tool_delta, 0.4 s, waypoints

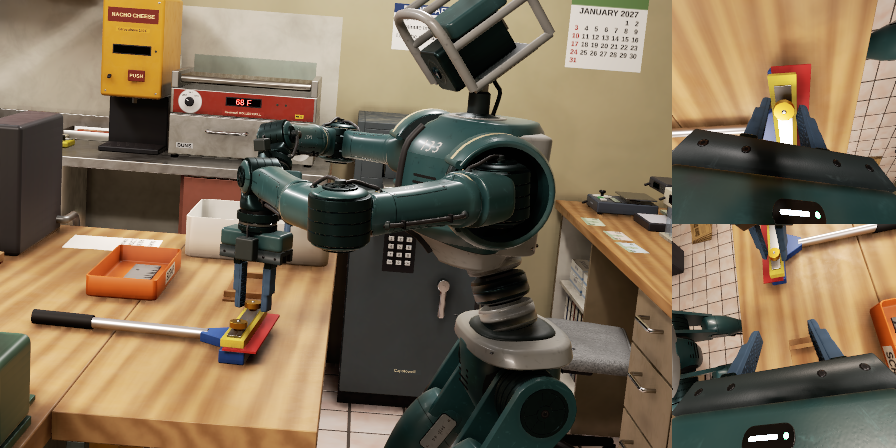R -99 381 1956, -1 75 -66, -100 0 1, 64. L -103 461 1744, 0 100 0, 92 0 -40, 37. Base. Camera 518, 1 18 98, 100 -7 0

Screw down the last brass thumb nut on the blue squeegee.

R500500500 L500500500500500394500 B500500500
